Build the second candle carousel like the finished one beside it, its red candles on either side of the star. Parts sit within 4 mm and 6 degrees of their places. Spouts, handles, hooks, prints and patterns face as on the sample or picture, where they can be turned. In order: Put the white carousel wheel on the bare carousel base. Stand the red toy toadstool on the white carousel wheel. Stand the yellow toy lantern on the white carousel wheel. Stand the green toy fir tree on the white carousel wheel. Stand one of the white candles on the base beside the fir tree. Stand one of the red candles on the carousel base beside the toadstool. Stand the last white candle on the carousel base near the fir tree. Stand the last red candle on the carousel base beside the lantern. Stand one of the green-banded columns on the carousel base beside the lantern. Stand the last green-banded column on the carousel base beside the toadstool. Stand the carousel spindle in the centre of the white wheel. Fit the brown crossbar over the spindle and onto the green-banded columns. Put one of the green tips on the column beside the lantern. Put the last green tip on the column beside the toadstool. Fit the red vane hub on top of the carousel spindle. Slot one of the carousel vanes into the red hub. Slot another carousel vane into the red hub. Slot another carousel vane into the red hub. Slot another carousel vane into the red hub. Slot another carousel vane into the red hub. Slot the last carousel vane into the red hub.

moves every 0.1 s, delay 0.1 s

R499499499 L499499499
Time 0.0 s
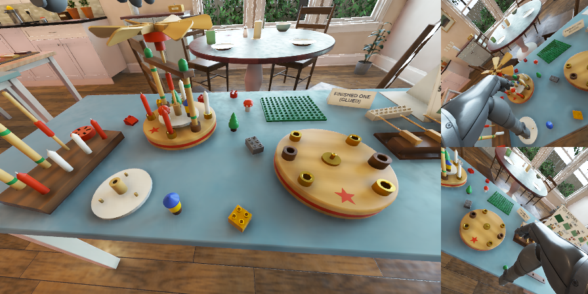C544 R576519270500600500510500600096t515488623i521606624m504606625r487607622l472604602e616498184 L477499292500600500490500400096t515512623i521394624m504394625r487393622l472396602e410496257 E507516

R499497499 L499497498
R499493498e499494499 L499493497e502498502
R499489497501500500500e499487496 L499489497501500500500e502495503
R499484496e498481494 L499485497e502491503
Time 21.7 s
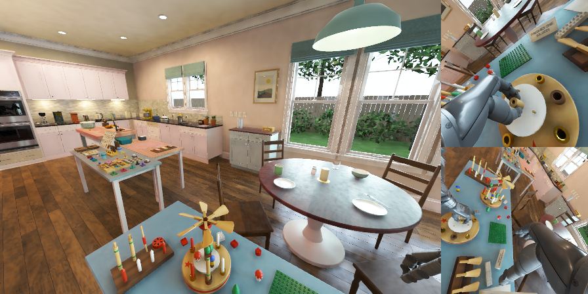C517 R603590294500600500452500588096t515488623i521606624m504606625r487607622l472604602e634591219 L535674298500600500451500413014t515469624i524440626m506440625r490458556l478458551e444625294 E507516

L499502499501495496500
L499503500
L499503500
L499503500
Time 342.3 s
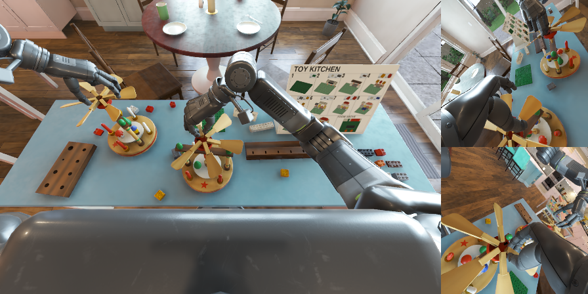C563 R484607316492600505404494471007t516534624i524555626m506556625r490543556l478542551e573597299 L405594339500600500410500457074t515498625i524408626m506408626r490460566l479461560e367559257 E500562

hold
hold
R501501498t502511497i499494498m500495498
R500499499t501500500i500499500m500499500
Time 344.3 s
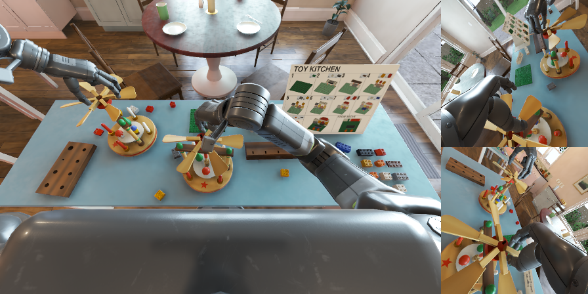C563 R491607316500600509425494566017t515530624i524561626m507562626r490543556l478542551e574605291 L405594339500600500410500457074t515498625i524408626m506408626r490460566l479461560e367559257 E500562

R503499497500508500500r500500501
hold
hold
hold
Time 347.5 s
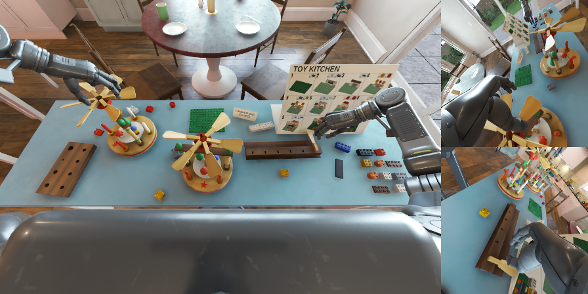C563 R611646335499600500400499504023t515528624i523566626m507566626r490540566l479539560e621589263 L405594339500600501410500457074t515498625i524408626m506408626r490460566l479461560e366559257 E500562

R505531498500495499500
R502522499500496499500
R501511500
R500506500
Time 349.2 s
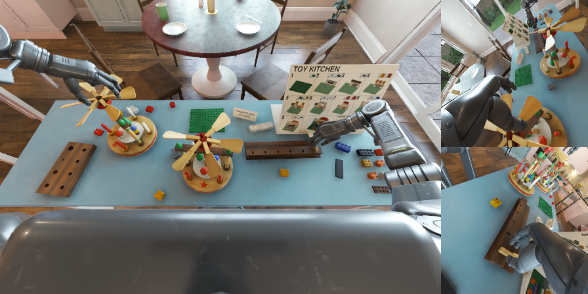C563 R613659335500600500400500497023t515528624i523566626m507566626r490540566l479539560e616593269 L405594339500600500410500457074t515498625i524408626m506408626r490460566l479461560e366559257 E500562

R500511499
R500512500t500502500i500496499m500496499
R500510500t500505500i500494499m500494499
R500505500m500494500
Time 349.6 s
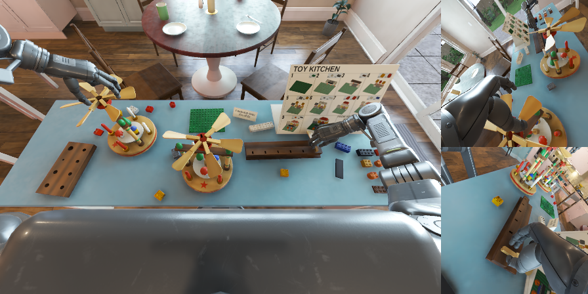C563 R613664334500600500400500496022t515528624i523565626m507565626r490540566l479539560e614594270 L405594339500600500410500457074t515498625i524408626m506408626r490460566l479461560e366559257 E500562

Rt500504500i500496500m500495500
R500500499t500504500i500497500m500495500
Rt500504500i500497500m500495500
Rt500499500i500496500m499500500
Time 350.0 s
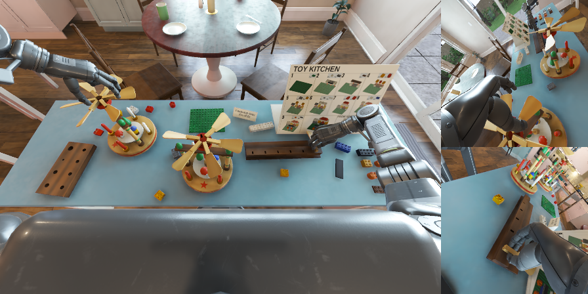C563 R613665334500600500400500496010t515533624i523559625m507558626r490540566l479539560e613594271 L405594339500600500410500457074t515498625i524408626m506408626r490460566l479461560e366559257 E500562

Ri500496500
Rt500506498i500499499m499496498
Rt501516495i499497498m500492497r500500498l500500498
Rt502523492i498493497m500489495r500500497l501500497
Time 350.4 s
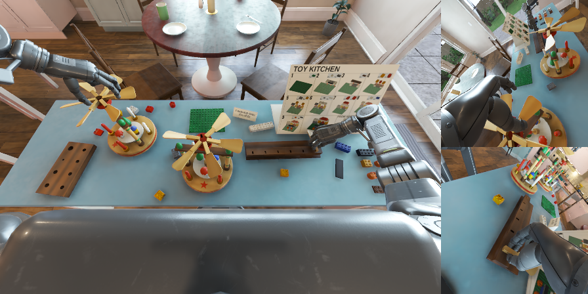C563 R613665334500600500400500496010t515532625i524557625m506557625r490540566l479539560e613595271 L405594339500600500410500457074t515498625i524408626m506408626r490460566l479461560e366559257 E500562

R500497499t502523492i498491497m499489495r500500497
R500487499r500500497l501501497
R499475499500499500500t502521492r500500497
R497461499501498500500r500500497l500500498
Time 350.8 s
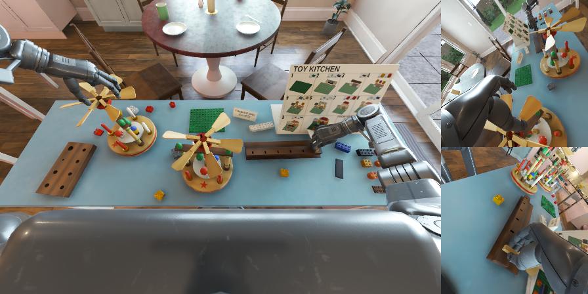C563 R613664334500600500400500496007t515535624i523557625m506557625r490540562l479540556e614594270 L405594339500600500410500457074t515498625i524408626m506408626r490460566l479461560e366559257 E500562

R493451498501497501500r500500497l500500498
R487447497501497501500e517484487
R481448497501497501500r500501497l500501498e515484489
R474451496501497501500
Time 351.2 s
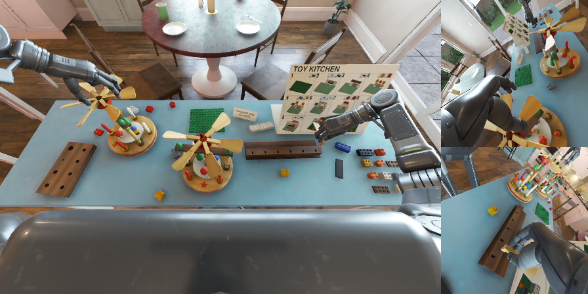C563 R610645334500600502400500492007t515535624i523558625m505557625r490540559l479540554e620589265 L405594339500600500410500457074t515498625i524408626m506408626r490460566l479461560e366559257 E500562

R469453495501496501500
R465458494501496501500i498490496m500488494r499501499l500501499
R460459495501497501500
R458464494500497501500
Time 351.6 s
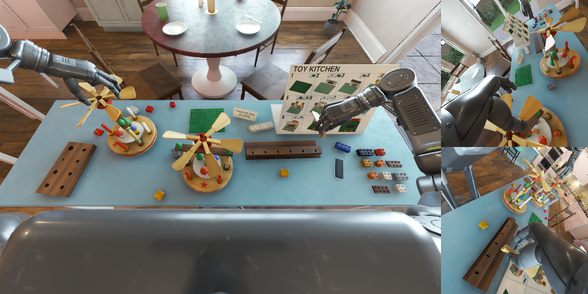C563 R597626332499600504401500487007t515535624i523558625m505557625r490541557l478541552e624585262 L405594339500600500410500457074t515498625i524408626m506408626r490460566l479461560e366559257 E500562

R455467494501497501500i499490496r500502499l500500499
R454471494501497501500
R451473493501496501500
R451475493501496501500
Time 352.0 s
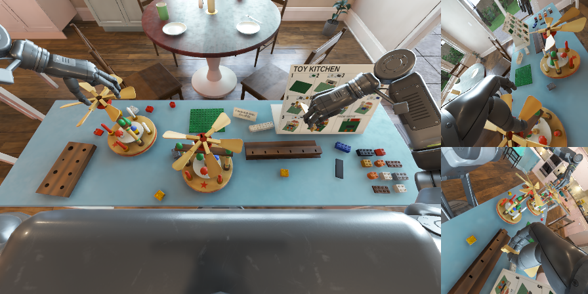C563 R579612330499600505402499483006t515535624i523557625m506556625r490543556l478542551e623585265 L405594339500600500410500457074t515498625i524408626m506408626r490460566l479461560e366559257 E500562

R449477493501497502500
R449480493501497502500
R448483493501497501500
R447484492501496501500
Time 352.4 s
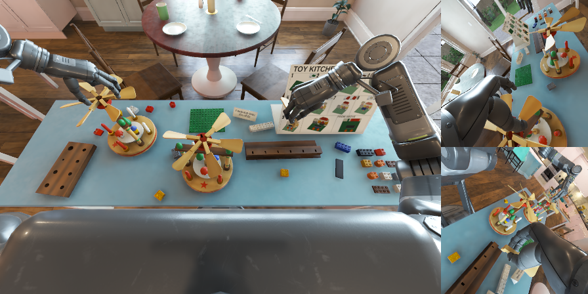C563 R558602327497600506403498478006t515535624i524557625m506556625r490543556l478542551e617587274 L405594339500600500410500457074t515498625i524408626m506408626r490460566l479461560e367559257 E500562

R447485492501496501500
R447487492501497502500
R446489492501497502500
R447492492501497501500
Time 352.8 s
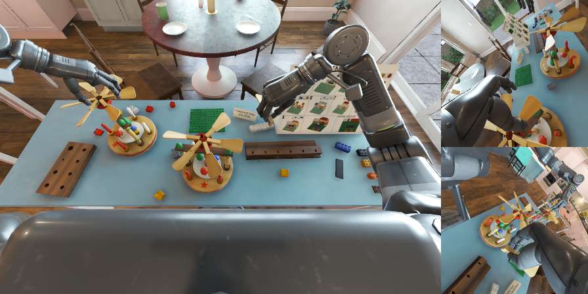C563 R535596324496600507404498473006t515535624i524557625m506556625r490543556l478542551e606589286 L405594339500600500410500457074t515498625i524408626m506408626r490460566l479461560e367559257 E500562

R446493492501497501500
R445495492501497501500
R446497492501496502500t501520492
R446501492501496502500
